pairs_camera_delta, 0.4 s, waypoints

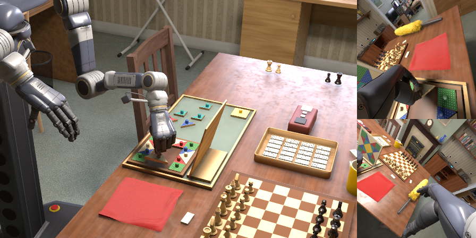R -307 23 1255, -2 86 51, 97 14 -20, 96, tips 15 -12 123, 21 106 124, 4 106 125, -13 107 122, -28 104 102. L -67 113 1699, -2 86 51, -27 -49 83, 2, tips 15 -33 124, 16 -56 125, 6 -45 65, -10 -41 59, -22 -41 53. Base. Camera 1024, 2 -86 -51

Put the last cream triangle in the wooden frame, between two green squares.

R: position x=+0 y=+0 z=+1 rotation rx=-0.1 ry=+0.0 rz=+0.0 | L: position x=+0 y=+9 z=+5 rotation rx=-0.1 ry=+0.0 rz=+0.1 grip=-2 thumb thumb_x=+1 thumb_y=-7 thumb_z=-2 index index_x=+1 index_y=+7 index_z=-2 middle middle_x=+0 middle_y=+1 middle_z=+0 ring ring_x=+0 ring_y=+0 ring_z=+0 little little_x=+1 little_y=+1 little_z=+0 | base forward=+0 left=+0 turn_left=+0.0
